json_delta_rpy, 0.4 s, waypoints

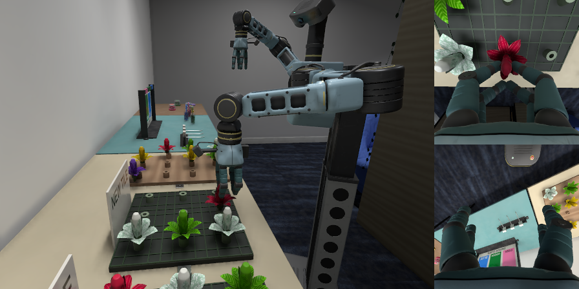R 382 -199 392, 0 0 -100, 0 100 0, 112, tips 19 -66 131, 19 66 131, -19 66 131, -19 -66 131. L 250 509 79, 0 0 -100, 42 -91 0, 11, tips 19 13 130, 19 -14 131, -19 -7 128, -19 6 128. Base. Camera 115 1070 388, 27 -91 -30, -96 -29 2

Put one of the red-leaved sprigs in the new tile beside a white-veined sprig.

{"right": {"position": {"x": -0.4, "y": -0.4, "z": 0.4}, "thumb": {"thumb_x": 0.0, "thumb_y": 0.1, "thumb_z": 0.0}, "index": {"index_x": 0.0, "index_y": -0.1, "index_z": 0.0}, "ring": {"ring_x": 0.0, "ring_y": 0.1, "ring_z": 0.0}}, "left": {"position": {"x": 0.0, "y": 0.0, "z": -6.0}, "rotation": {"roll": -0.1, "pitch": 0.1, "yaw": 0.3}, "grip": 0.15, "thumb": {"thumb_x": 0.0, "thumb_y": 3.6, "thumb_z": 0.4}, "index": {"index_x": 0.0, "index_y": -3.8, "index_z": 0.5}, "middle": {"middle_x": 0.0, "middle_y": -3.3, "middle_z": 0.3}, "ring": {"ring_x": 0.0, "ring_y": 3.4, "ring_z": 0.3}}, "base": {"forward": 0.0, "left": -0.4, "turn_left": 0.0}}
